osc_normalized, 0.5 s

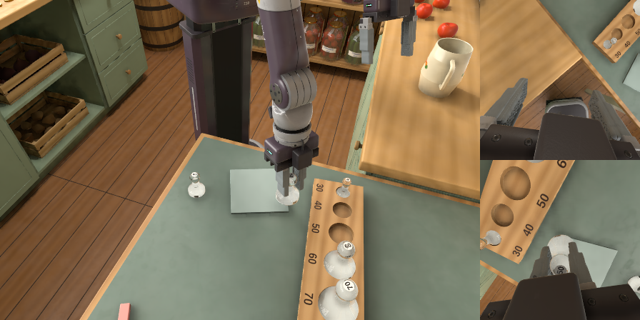R 518 -237 87, 16 -2 -99, -11 -99 0, 27. L 439 89 247, 41 -11 -91, -26 -97 0, 94. Camera 844 -586 657, -57 39 -73, 56 83 0

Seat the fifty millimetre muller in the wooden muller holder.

[0.611, 0.222, 0.021, -0.004, -0.006, 0.129, 0.99, 0.002, 0.001, -0.001, 0.000, 0.000, 0.000, -1.00]
